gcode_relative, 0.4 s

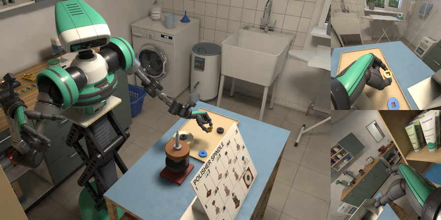R 342 -461 518, 81 49 -32, 51 -86 -3, 96, tips 15 -12 123, 21 106 124, 4 106 125, -13 107 122, -28 104 102. L 562 249 127, 68 -6 -73, -9 -100 0, 13, tips 15 -26 124, 15 -64 125, 7 -45 63, -10 -42 56, -22 -42 51. Base. Camera 1018 -836 1076, -45 68 -58, 84 55 -2

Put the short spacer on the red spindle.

T2 G91 G1 X-2.5 Y-42.1 Z33.9 A0.2 B0.1 C-16.4 S0.0
T2 M100 (ring) -0.2 -1.4 -0.5
